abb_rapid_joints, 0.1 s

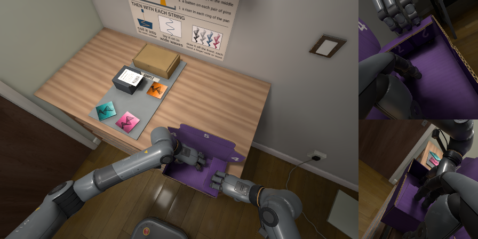R joints 20 60 -25 109 100 -64 -54, 503 -185 938, 4 19 -98, 13 97 19, 57, tips 17 11 124, 27 86 125, 6 82 125, -16 82 121. L joints 39 21 -41 85 66 -69 -36, 556 -30 877, -5 -4 -100, -14 99 -3, 91, tips 16 8 123, 28 -93 126, 6 -106 123, -17 -97 121. Torso joints 713. Base. Camera 403 -69 1636, 41 19 -89, 36 -93 -3
T_ROB_R: MoveAbsJ [19.9,60.2,-25.0,109.3,100.1,-63.9,-54.3], vmax, fine, tool0;
T_ROB_R: g_MoveTo 56.7;
T_ROB_R: Set_thumb [16.8,11.2,123.6];
T_ROB_R: Set_index [27.2,86.4,124.6];
T_ROB_R: Set_middle [5.6,82.5,124.8];
T_ROB_R: Set_ring [-15.8,82.4,120.8];
T_ROB_L: MoveAbsJ [38.9,21.0,-41.1,84.7,66.3,-69.1,-36.2], vmax, fine, tool0;
T_ROB_L: g_MoveTo 90.9;
T_ROB_L: Set_thumb [15.9,8.1,123.3];
T_ROB_L: Set_index [27.7,-92.9,125.9];
T_ROB_L: Set_middle [5.6,-105.7,123.3];
T_ROB_L: Set_ring [-17.1,-97.2,121.2];
Set_torso [712.5];
Set_base [0.0,0.0,0.0];

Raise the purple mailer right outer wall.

T_ROB_R: MoveAbsJ [22.4,59.6,-27.6,108.7,97.5,-65.0,-52.5], vmax, fine, tool0;
T_ROB_R: g_MoveTo 45.5;
T_ROB_R: Set_thumb [17.3,21.4,123.1];
T_ROB_R: Set_index [26.7,79.9,125.1];
T_ROB_R: Set_middle [5.6,80.0,124.8];
T_ROB_R: Set_ring [-15.8,80.0,120.8];
T_ROB_L: MoveAbsJ [38.8,20.3,-41.7,81.8,66.6,-68.5,-37.5], vmax, fine, tool0;
T_ROB_L: g_MoveTo 76.2;
T_ROB_L: Set_thumb [17.0,-11.3,126.5];
T_ROB_L: Set_index [27.2,-87.9,126.5];
T_ROB_L: Set_middle [5.6,-93.7,125.2];
T_ROB_L: Set_ring [-16.7,-97.1,121.2];
Set_torso [711.4];
